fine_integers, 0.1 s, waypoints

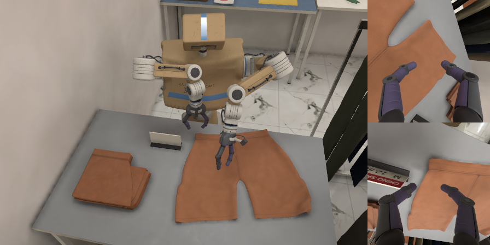R 281 -39 122, 5 0 -100, -7 100 0, 52, tips 0 -35 146, 0 34 147. L 522 73 147, 56 -16 -81, 59 -60 53, 52, tips 0 35 146, 0 -34 146. Base. Camera 1207 -50 1177, -67 -3 -74, -1 100 -4
28051,-3920,12161,-1115,30850,-29,5171,0,-3462,14571,0,3369,14656,52213,7252,14695,24166,11115,6535,5229,0,3489,14584,0,-3400,14629,0,0,0

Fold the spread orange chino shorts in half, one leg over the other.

27622,-3681,11328,-959,30941,45,5153,0,-3378,14569,0,3406,14661,53316,4387,13516,25064,8143,7993,5194,0,3500,14583,0,-3419,14627,-22,-78,-4
